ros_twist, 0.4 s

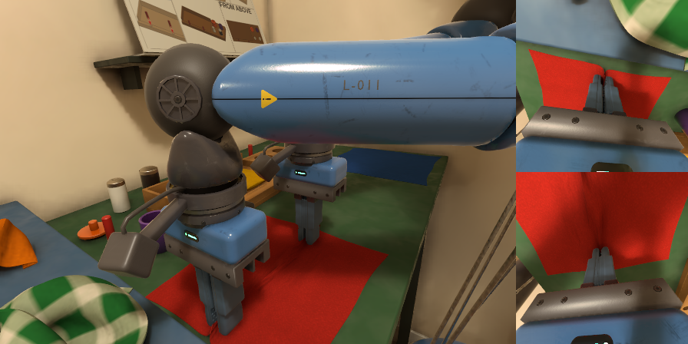R 346 193 14, 0 0 -100, 100 0 0, 2. L 347 382 15, 0 0 -100, 100 0 0, 7. Base. Camera 170 531 249, 59 -74 -33, -79 -61 -6

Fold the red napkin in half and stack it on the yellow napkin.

right_twist: {linear: {x: -0.001, y: -0.002, z: 0.004}, angular: {x: 0.00, y: 0.00, z: 0.00}}
right_gripper: {position: 0.000}
left_twist: {linear: {x: 0.001, y: 0.000, z: 0.003}, angular: {x: 0.00, y: 0.00, z: 0.00}}
left_gripper: {position: 0.008}
cmd_vel: {linear: {x: 0.000, y: 0.000}, angular: {z: 0.000}}
